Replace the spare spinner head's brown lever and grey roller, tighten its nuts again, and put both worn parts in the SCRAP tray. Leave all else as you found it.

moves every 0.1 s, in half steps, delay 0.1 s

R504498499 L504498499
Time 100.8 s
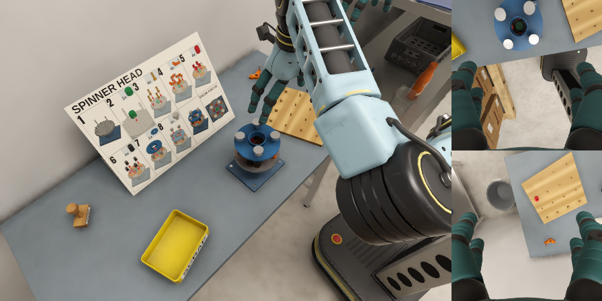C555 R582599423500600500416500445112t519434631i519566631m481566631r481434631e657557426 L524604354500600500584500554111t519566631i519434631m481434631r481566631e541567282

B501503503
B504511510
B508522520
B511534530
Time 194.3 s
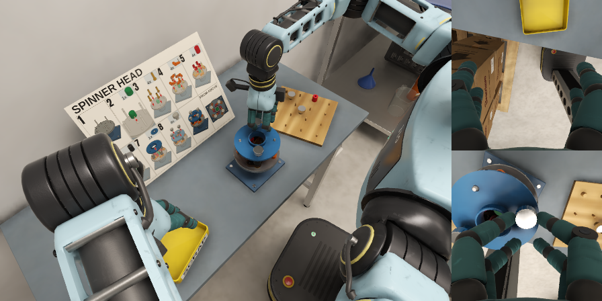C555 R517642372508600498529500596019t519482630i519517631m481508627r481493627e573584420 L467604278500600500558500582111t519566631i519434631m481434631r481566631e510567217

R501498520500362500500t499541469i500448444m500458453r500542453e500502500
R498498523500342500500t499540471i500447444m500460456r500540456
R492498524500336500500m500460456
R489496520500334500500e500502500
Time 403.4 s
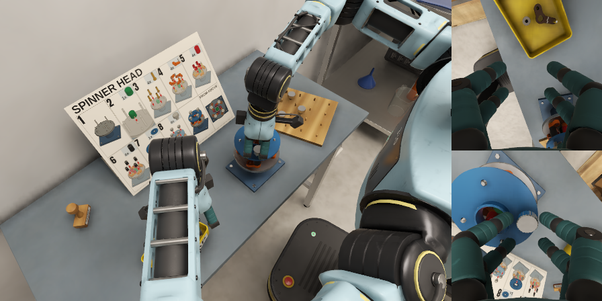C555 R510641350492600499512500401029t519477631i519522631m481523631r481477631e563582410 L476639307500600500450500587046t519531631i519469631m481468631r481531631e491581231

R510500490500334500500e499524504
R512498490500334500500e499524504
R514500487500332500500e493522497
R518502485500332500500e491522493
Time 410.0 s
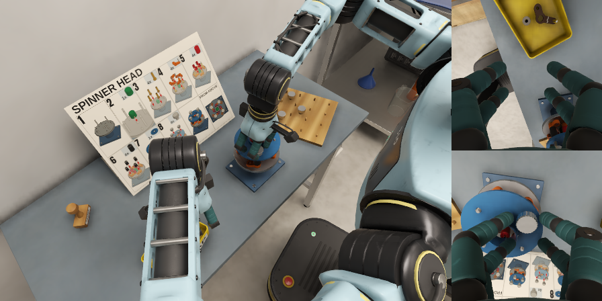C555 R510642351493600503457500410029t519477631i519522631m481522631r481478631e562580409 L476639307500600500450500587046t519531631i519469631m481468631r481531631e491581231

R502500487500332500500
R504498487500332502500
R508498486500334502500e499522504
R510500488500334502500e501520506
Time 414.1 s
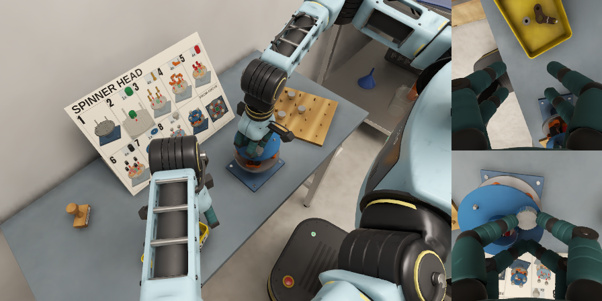C555 R510643354495600506421500438017t517484629i519517630m481504627r481496627e562579408 L476639307500600500450500587046t519531631i519469631m481468631r481531631e491581231

R526498508502662500500
R527498503502662500500
R526498498500664498500t502540471i499448444e501484494
R525498494500664498500e501482494
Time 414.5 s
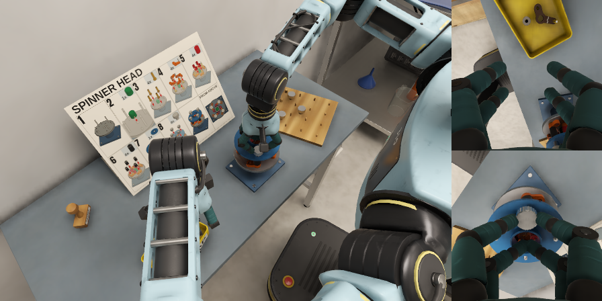C555 R513643355501600508402500520017t517484629i519517630m481504627r481496627e562577408 L476639307500600500450500587046t519531631i519469631m481468631r481531631e491581231

R522498488500664498500e501480492
R520498484500662500500e501482492
R515498481500654500500e501484494
R510498486500614500500e501488496
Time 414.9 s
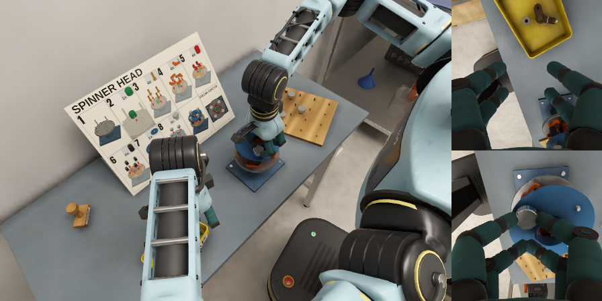C555 R516643353507600504452500588017t519484629i519517630m481504627r481496627e563574407 L476639307500600500450500587046t519531631i519469631m481468631r481531631e491581231

hold
R504498497500530500500
hold
hold
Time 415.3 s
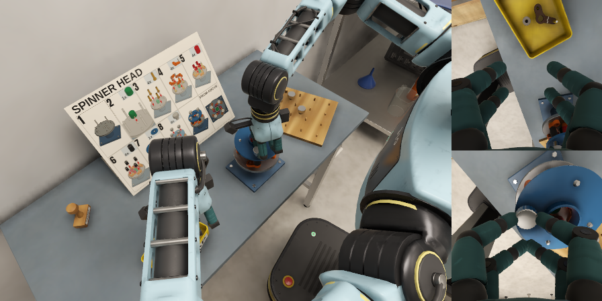C555 R517643351508600502479499598016t519484629i519517630m481504627r481496627e563573406 L476639307500600500450500587046t519531631i519469631m481468631r481531631e491581231

hold
R502498502498500500500
hold
hold
R503498495500534500500
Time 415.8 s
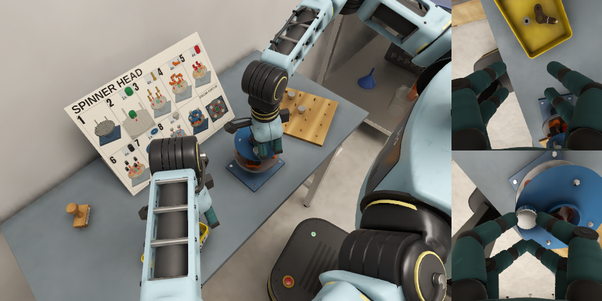C555 R517643351508600502479500598016t519484629i519517630m481504627r481496627e563573406 L476639307500600500450500587046t519531631i519469631m481468631r481531631e491581231

R503498491500562500500
R503498491500562500500
R503498495498542500500
hold
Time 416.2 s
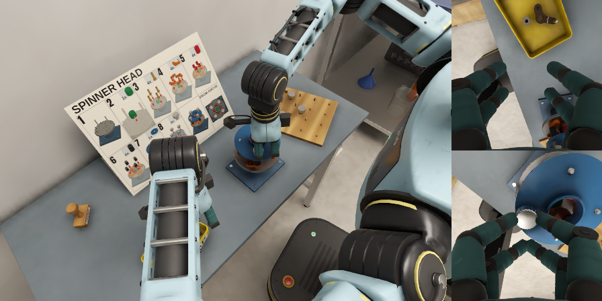C555 R517643350508600500506499600016t519484629i519517630m481504627r481496627e563572406 L476639307500600500450500587046t519531631i519469631m481468631r481531631e491581231

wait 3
Rt500532480i499454462m500464466r500536466
Rt500512495i499480491m500485491r500515491
Rt500499500i500501500m500501500r500499500
Rt500497500i500503500m500503500r500497500
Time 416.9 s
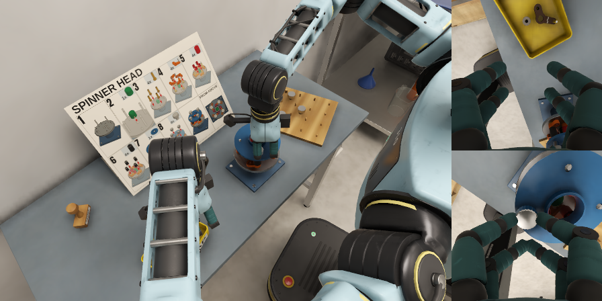C555 R517643350508600499508500600019t519482630i519517630m481506627r481495627e563572406 L476639307500600500450500587046t519531631i519469631m481468631r481531631e491581231

R502492500t500496500i500505500m500505500r500495500
R503484504500498500500t500494501i500507500m500512502r500488502
R509470517500484500500t500493501m500514503r500486503
R517462540500462500500t500497501i500503501m500512503r500487503
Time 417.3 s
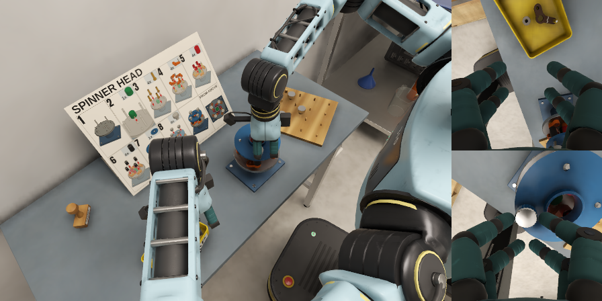C555 R517641351508600499507500600031t519476630i519524630m481515629r481485629e564572407 L476639307500600500450500587046t519531631i519469631m481468631r481531631e491581231

R529466576500426502500t500500501m500508502e549494550
R540480613500392502500m500505501r500495501e569504569
R547502640500364500500e583522583
R547522652502348500500e596532587
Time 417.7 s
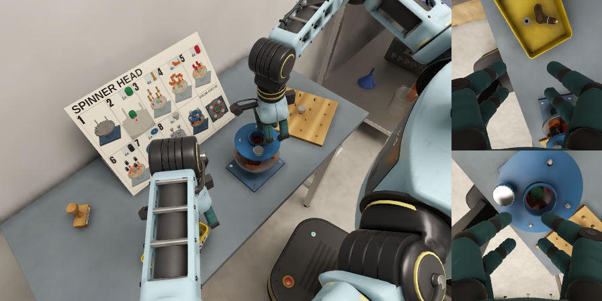C555 R522637365506600503460500592033t519476631i519525631m481523631r481477631e573572416 L476639307500600500450500587046t519531631i519469631m481468631r481531631e491581231

R545542655502340500500e599544580
R542556649502336500500e602552572
R538572640502336500500e597552558
R535582630504336499500
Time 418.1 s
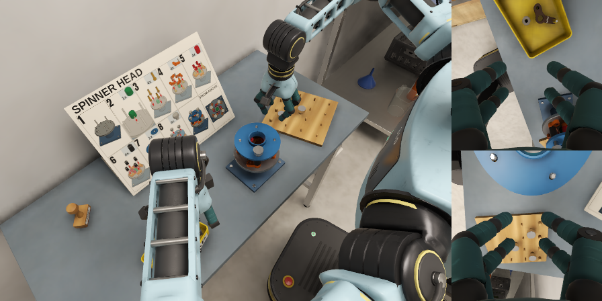C555 R528644388502600507405500530032t519476631i519525631m481524631r481477631e589579428 L476639307500600501450499587046t519531631i519469631m481468631r481531631e491581231

R531586619504340499500
R528586605502348500500
R525572583502374500500
R521554561502406500500
